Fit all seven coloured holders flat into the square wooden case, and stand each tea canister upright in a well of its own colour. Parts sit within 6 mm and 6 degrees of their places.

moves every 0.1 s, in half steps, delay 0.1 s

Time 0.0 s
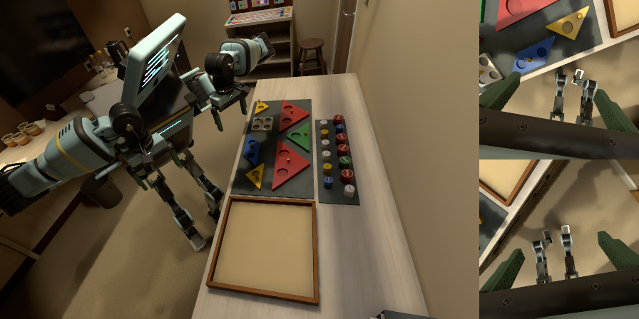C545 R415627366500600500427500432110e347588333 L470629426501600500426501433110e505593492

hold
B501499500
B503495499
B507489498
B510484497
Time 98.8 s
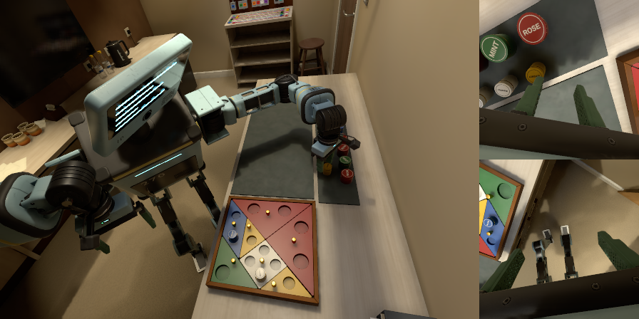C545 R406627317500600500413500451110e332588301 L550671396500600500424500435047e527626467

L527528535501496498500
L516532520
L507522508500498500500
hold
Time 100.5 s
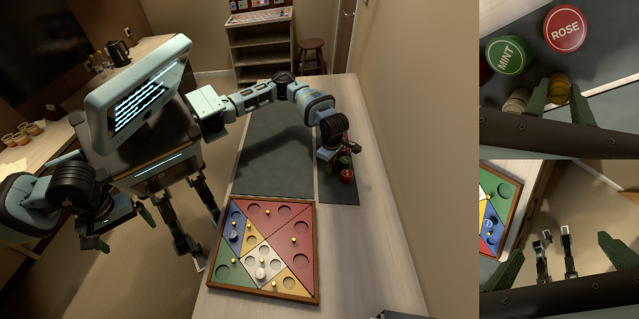C545 R406627317500600500413500451110e332588301 L555685402500600500426500433031e524626473

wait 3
L500474500
L497444496
L490426481
L478426461
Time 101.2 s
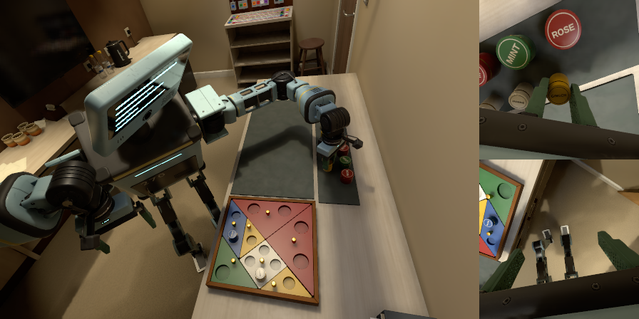C545 R406627317500600500413500451110e332588301 L555677402501600500426500433031e524626473

L465446435
Re500500500 L456468417e526504432
L452486408
L450494407
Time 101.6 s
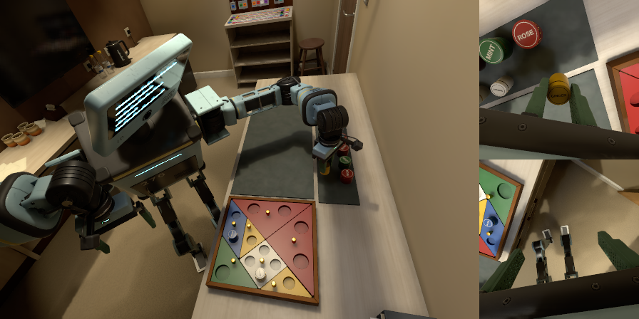C545 R406627317500600500413500451110e332588301 L547667387501600500426501433031e528627462

L449500406
L450500407500502500500
L452500408
L450500407e501500410
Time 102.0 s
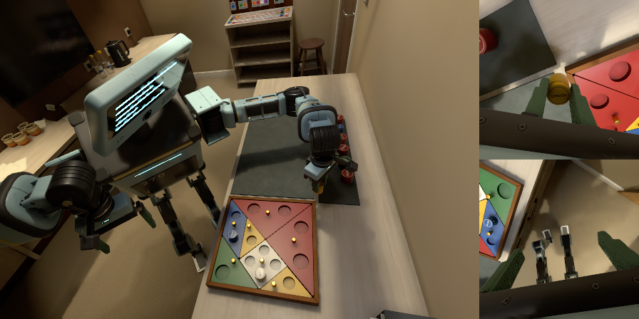C545 R406627317500600500413500451110e332588301 L536667366501600501425501433031e532628444

L450500407e496496411
L450500407e490498406
L450500407e484500405
L450498407e478498411
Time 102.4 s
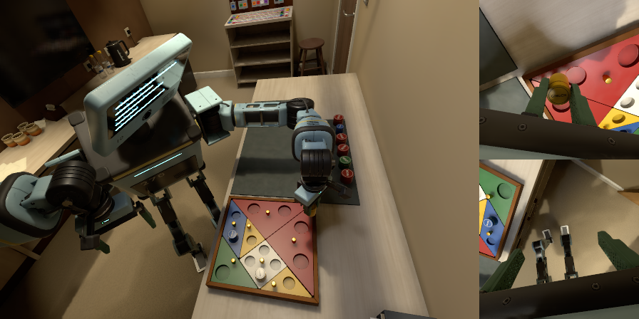C545 R406627317500600500413500451110e332588301 L525667346501600501425501433031e532628423

L450500407
L452500408
L450500407
L450500407
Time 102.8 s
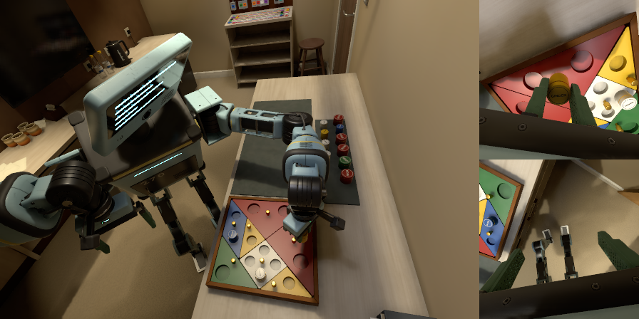C545 R406627317500600500413500451110e332588301 L514667325500600500425501433031e525628402

L451504410
L454508413e442490423
L463524430498502499500
L476538453
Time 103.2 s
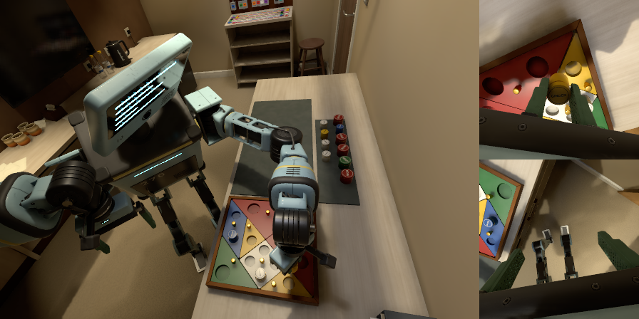C545 R406628317500600500413500451110e332588301 L504668305500600500425501434031e513626383

L489546478
L498542495
L502526501
hold
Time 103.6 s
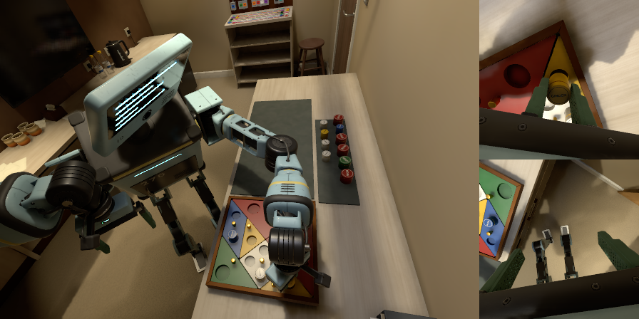C545 R406627317500600500413500451110e332588301 L502678301500600500425500434031e508630377

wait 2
L500500500
L499504497
L499506497
L500508500
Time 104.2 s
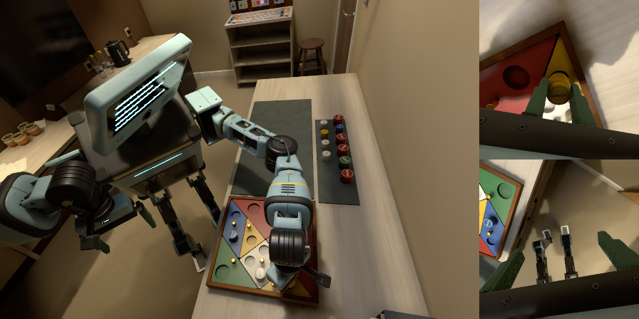C545 R406627317500600500413500451110e332588301 L502678301500600500425500434031e508631377

L502510501
L500512500
L500512500
L500512500
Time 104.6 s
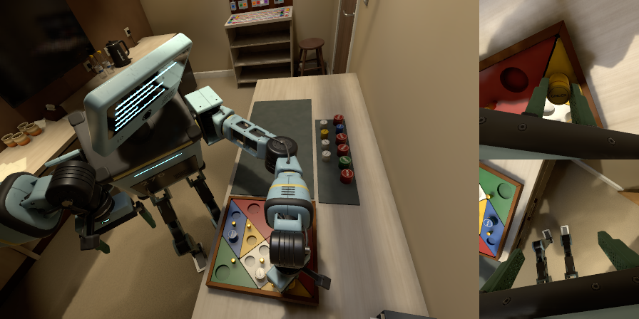C545 R406627317500600500413500451110e332588301 L502680301500600500425500434031e508632377

L500512500
L500508500
hold
hold
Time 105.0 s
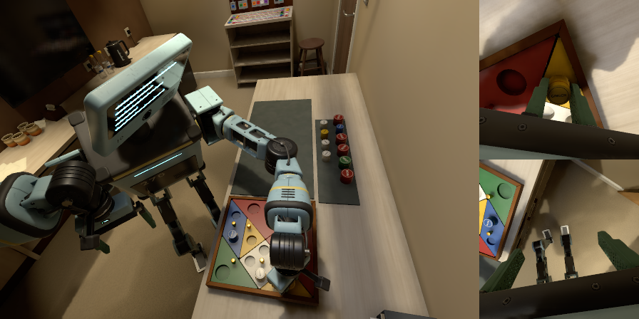C545 R406627317500600500413500451110e332588301 L502683301500600500425500434031e508633377

L500500500500500500510
L500498500
hold
hold
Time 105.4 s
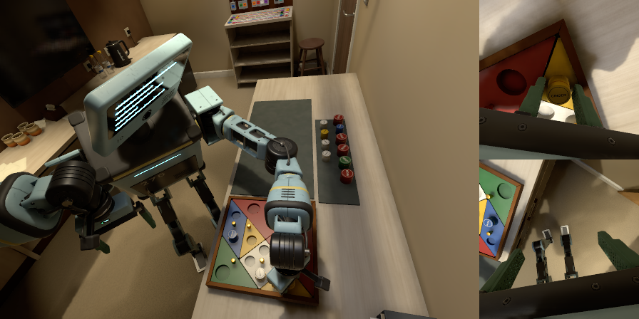C545 R406627317500600500413500451110e332588301 L502682301500600500425500434041e508633378

hold
L500472500
L503444504500500500518
L520440527e523470524
L539454553e545474547
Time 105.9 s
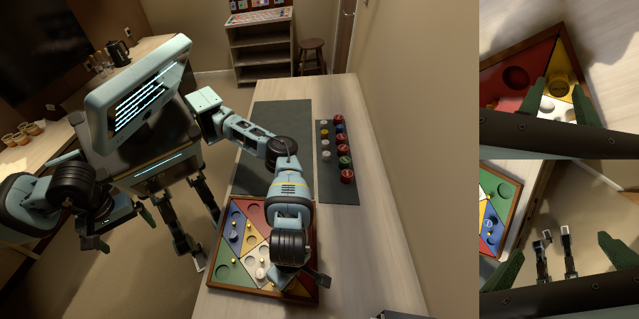C545 R406627317500600500413500451110e332588301 L502676301500600500425500434047e509630378

L557474572
L564492580
L565500585
L564502587
